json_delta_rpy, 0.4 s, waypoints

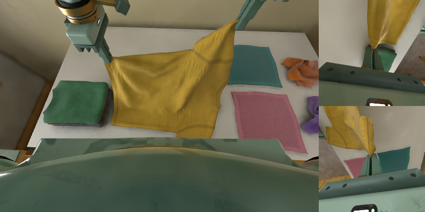R 445 -201 1092, 2 -1 -100, 100 -5 2, 3. L 414 159 1007, 0 0 -100, -100 6 0, 5. Base. Head 0 69. Camera 145 0 1291, 36 0 -93, 0 -100 0

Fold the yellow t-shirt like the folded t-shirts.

{"right": {"position": {"x": 50.4, "y": -3.1, "z": -40.2}, "rotation": {"roll": 0.1, "pitch": 0.6, "yaw": 0.1}, "grip": 0.00}, "left": {"position": {"x": 32.2, "y": -1.2, "z": -24.7}, "rotation": {"roll": 0.0, "pitch": -0.1, "yaw": 0.0}, "grip": 0.00}, "base": {"forward": 0.2, "left": 0.0, "turn_left": 0.0}, "head": {"pan": -0.2, "tilt": -0.3}}
